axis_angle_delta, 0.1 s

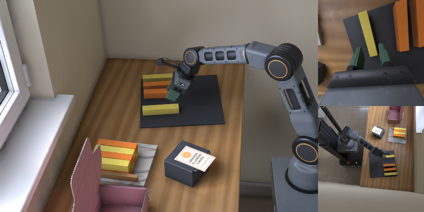R 556 -223 95, 50 2 -87, 3 -100 -1, 38. Camera 388 1377 1292, 11 -78 -61, -99 -9 -6

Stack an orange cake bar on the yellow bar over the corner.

position: -0.8 -4.9 -0.6; rotation: -0.09 -0.87 0.49 3.0
